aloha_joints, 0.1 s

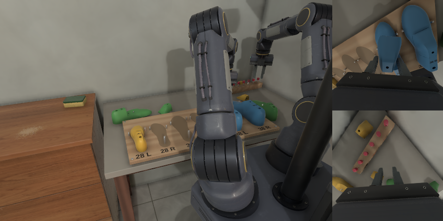R joints 11 30 -18 69 -14 68 28, 513 -473 122, 5 -10 -99, -77 -63 3, 27. L joints -43 51 4 74 -17 77 12, 413 -117 114, -7 7 -100, -67 -75 0, 53. Torso joints 403. Base. Camera -195 458 499, 79 -38 -49, -45 -89 -3
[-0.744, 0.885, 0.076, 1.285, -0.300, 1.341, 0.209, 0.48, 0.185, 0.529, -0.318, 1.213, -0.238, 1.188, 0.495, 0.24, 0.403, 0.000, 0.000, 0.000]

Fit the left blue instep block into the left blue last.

[-0.806, 0.828, 0.011, 1.387, -0.212, 1.281, 0.556, 0.40, 0.249, 0.665, -0.345, 0.964, -0.201, 1.249, 0.555, 0.24, 0.403, 0.000, 0.000, 0.000]
